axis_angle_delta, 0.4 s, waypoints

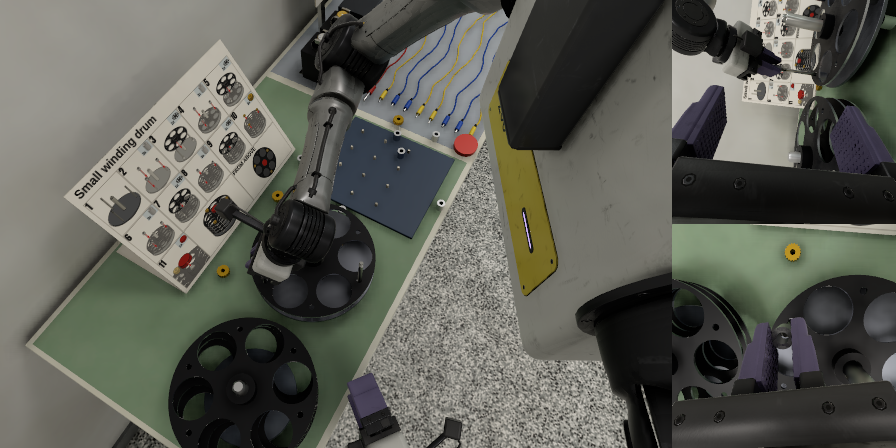R 383 -73 172, 49 -11 -87, -23 -97 -1, 16. L 211 139 172, 38 -92 -5, -2 4 -100, 94. Base. Camera 243 225 880, 1 -46 -89, -100 -1 -1

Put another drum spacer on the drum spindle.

right position: 0.0 0.0 -4.5; gripper: 0.0
left position: -0.1 0.0 0.0
base: 0.0 0.0 0.0
